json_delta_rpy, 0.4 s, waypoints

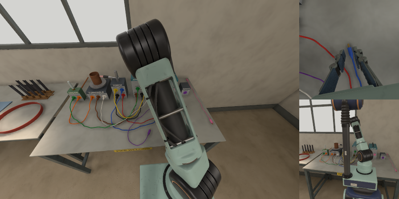R 459 -30 859, 14 -40 -91, -94 -34 0, 26. Base. Head -4 46. Camera 1 129 1482, 69 -5 -72, -7 -100 0

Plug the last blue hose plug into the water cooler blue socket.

{"arm": {"position": {"x": 1.2, "y": 0.4, "z": -54.7}, "rotation": {"roll": -0.5, "pitch": 0.0, "yaw": 2.1}}, "base": {"forward": 0.2, "left": 0.0, "turn_left": 0.0}, "head": {"pan": 0.1, "tilt": 0.0}}
